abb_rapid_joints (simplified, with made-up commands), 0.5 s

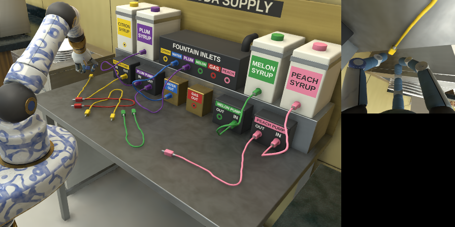R joints -26 53 25 73 -31 28 -72, 591 464 64, 36 38 -85, -67 74 4, 21, tips 0 -36 146, 9 5 147, -8 5 146. Torso joints 475. Base. Camera -230 -817 648, 66 57 -49, 67 -74 4
MoveAbsJ [-25.9,52.7,24.8,72.6,-31.0,28.4,-71.9], v10, fine, tool0;
g_MoveTo 20.9;
Set_thumb [0.0,-35.7,146.0];
Set_index [9.0,4.7,146.5];
Set_middle [-8.1,4.9,146.4];
Set_torso [475.4];
Set_base [0.0,0.0,0.0];

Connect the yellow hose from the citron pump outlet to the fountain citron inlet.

MoveAbsJ [-27.0,59.5,24.4,65.4,-31.5,28.7,-73.3], v80, fine, tool0;
Set_thumb [0.0,-34.9,146.0];
Set_index [8.9,5.3,145.7];
Set_middle [-8.2,5.0,146.3];
Set_base [0.2,0.0,0.0];
